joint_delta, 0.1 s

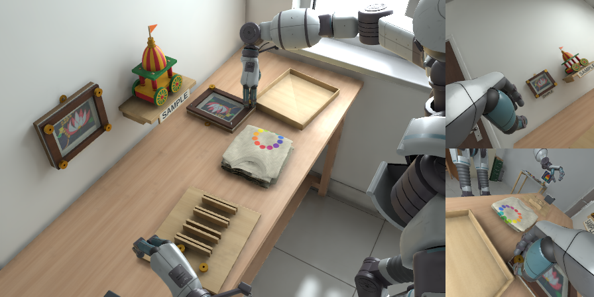R joints 90 49 -84 65 119 -80 -101, 734 -363 55, -1 -1 -100, -32 95 0, 16, tips 21 39 153, 34 76 154, 9 77 154. L joints 122 112 -129 129 -81 -20 150, 534 472 247, 75 -16 -64, -63 13 -77, 24, tips 21 -35 153, 30 -80 155, 6 -80 155. Torso joints 489. Base. Camera 115 820 1112, 38 -60 -71, -85 -53 -1

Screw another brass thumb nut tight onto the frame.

R479564507592497663700484t501510497i499494498m499496498 L500501500501501500499499t500500500m500500500 B500500500
